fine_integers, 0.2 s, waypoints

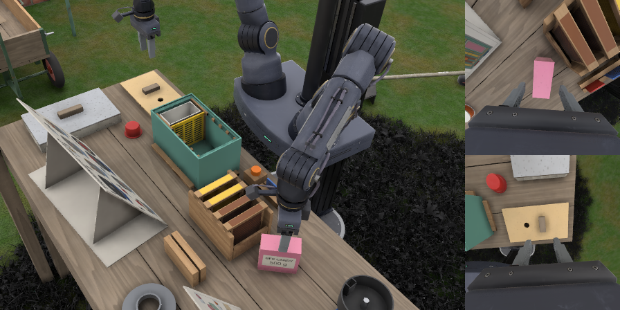R 408 -337 183, 0 0 -100, 11 -99 0, 45. L 422 460 137, 0 -1 -100, -61 -79 0, 70. Base. Camera 903 936 1049, -40 -59 -71, -85 52 4
40796,-33711,18302,-31363,-1652,54,4455,42168,46030,13706,29677,-10142,38,6952,0,0,0

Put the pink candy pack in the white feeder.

40809,-33712,18296,-31359,-1651,59,4455,42174,46064,13417,29717,-10133,39,6952,0,-2,-1
